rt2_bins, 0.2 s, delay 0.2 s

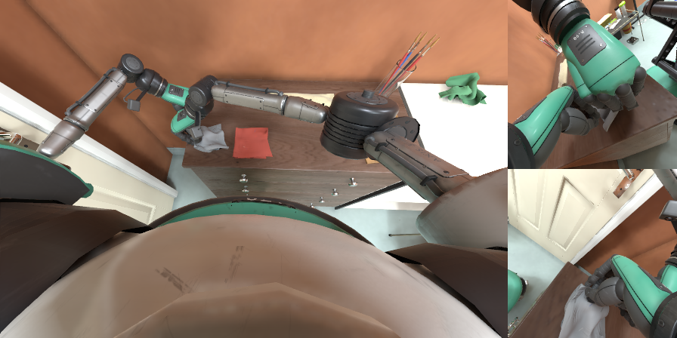R 362 247 217, 1 -5 -100, -10 99 -5, 0, tips 15 37 124, 21 50 125, 4 48 125, -12 47 122, -27 49 109. L 452 262 216, 0 -6 -100, -11 99 -5, 0, tips 13 -41 124, 22 -49 125, 4 -50 125, -13 -51 121, -28 -53 110. Base. Head 6 66. Camera 72 6 720, 38 4 -92, 10 -99 0

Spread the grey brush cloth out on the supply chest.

0 128 128 128 128 128 128 255 128 128 128 128 128 128 128 128 128 128 128 128 128 128 128 127 132 126 127 128 134 156 128 131 128 127 126 128 128 125 128 128 124 128 128 125 128 128 128 128 128 128
